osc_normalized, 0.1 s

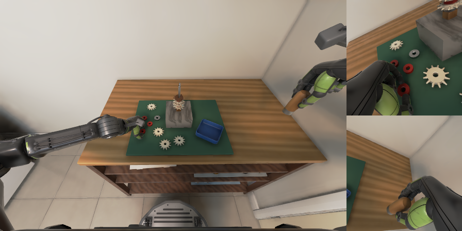R 370 -359 1110, 0 1 -100, 91 -41 0, 20, tips 14 28 124, 24 65 126, 6 61 124, -10 43 56, -22 42 51. L 461 148 812, 0 -28 -96, -100 0 0, 13, tips 17 -28 106, 18 -66 108, 6 -44 67, -10 -42 59, -22 -41 53. Base. Head 0 49. Camera 100 -1 1350, 66 0 -75, 0 -100 0

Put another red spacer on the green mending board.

[0.000, 0.000, 0.000, 0.000, 0.000, 0.000, 0.91, 0.000, 0.000, 0.000, 0.000, 0.000, 0.000, 0.000, 0.000, 0.000, 0.000, 0.000, 0.000, 0.000, 0.000, 0.000, 0.000, 0.000, 0.000, 0.000, 0.000, 0.000, 0.76, 0.001, 0.009, 0.003, 0.000, -0.013, 0.003, 0.000, 0.000, 0.000, 0.000, 0.000, 0.000, 0.000, 0.000, -0.006, 0.000, 0.000, 0.000, 0.000, 0.000]
